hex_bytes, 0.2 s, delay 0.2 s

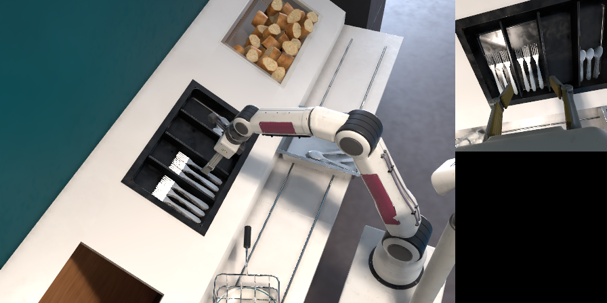R -132 1373 1112, -45 87 21, 41 0 91, 90. Camera 1643, -5 77 64, 100 6 0

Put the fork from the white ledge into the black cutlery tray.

80A8028008008008005F3
